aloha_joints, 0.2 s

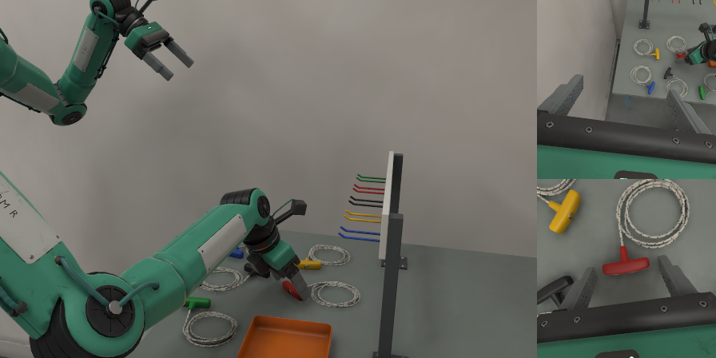R joints 36 20 -54 87 -158 69 36, 664 -74 30, 49 13 -86, 26 -97 0, 82. L joints 36 55 -6 137 -113 93 13, 510 293 433, 67 -29 -68, -53 -83 -18, 110. Torso joints 737. Camera 353 -877 511, 30 91 -29, 95 -31 0
[0.621, 0.963, -0.103, 2.386, -1.970, 1.621, 0.222, 1.00, 0.623, 0.344, -0.937, 1.523, -2.754, 1.210, 0.623, 0.75, 0.737]

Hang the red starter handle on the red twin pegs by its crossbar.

[0.620, 0.964, -0.102, 2.387, -1.969, 1.621, 0.222, 1.00, 0.624, 0.333, -0.940, 1.493, -2.758, 1.188, 0.619, 0.75, 0.737]
